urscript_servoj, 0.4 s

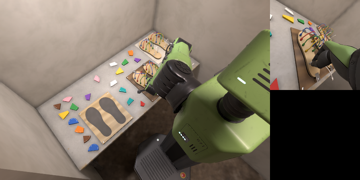R joints -61 32 96 -69 145, -106 -439 57, -15 3 -99, -55 -83 6, 0, tips 15 38 125, 17 52 126, 6 44 66, -10 41 59. Torso joints 916. Base. Camera 331 4 1105, -28 -41 -87, -84 55 1
servoj([-1.0725, 0.5616, 1.6763, -1.2100, 2.5247])
rq_move(255)
set_thumb([0.015, 0.038, 0.125])
set_index([0.017, 0.052, 0.126])
set_middle([0.006, 0.044, 0.066])
set_ring([-0.010, 0.041, 0.059])
set_torso([0.916])
set_base([0.000, 0.000, 0.0000])

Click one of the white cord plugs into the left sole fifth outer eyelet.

servoj([-1.0557, 0.5554, 1.6542, -1.2036, 2.5206])
set_thumb([0.016, 0.048, 0.122])
set_index([0.019, 0.042, 0.122])
set_base([0.000, 0.000, 0.0002])
